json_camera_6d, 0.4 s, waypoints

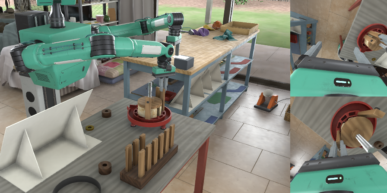R 94 -42 1506, -1 91 41, -93 14 -34, 11. L 164 -236 1664, -2 92 40, -44 35 -83, 110. Base. Camera 768, 2 -91 -41
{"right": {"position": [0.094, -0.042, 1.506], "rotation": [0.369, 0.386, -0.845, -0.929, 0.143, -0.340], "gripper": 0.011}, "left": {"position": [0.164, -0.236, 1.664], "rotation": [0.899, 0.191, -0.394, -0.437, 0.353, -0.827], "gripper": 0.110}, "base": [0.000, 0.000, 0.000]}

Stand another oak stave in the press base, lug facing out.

{"right": {"position": [0.094, -0.032, 1.511], "rotation": [0.369, 0.386, -0.846, -0.929, 0.143, -0.341], "gripper": 0.000}, "left": {"position": [0.164, -0.236, 1.664], "rotation": [0.899, 0.190, -0.394, -0.437, 0.353, -0.827], "gripper": 0.110}, "base": [0.000, 0.000, 0.000]}
